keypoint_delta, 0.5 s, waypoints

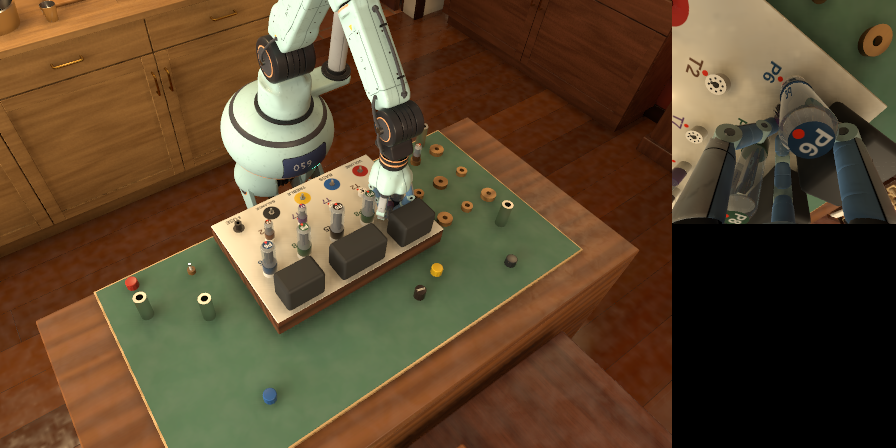R 138 899 799, 0 100 1, 63 0 -78, 18, tips 0 -14 146, 20 13 148, -12 5 145. Base. Camera 999, 2 77 64, 100 -3 0

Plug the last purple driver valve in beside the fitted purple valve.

R501450500507500488489500512t500506497i487490494m507502497 B500500500
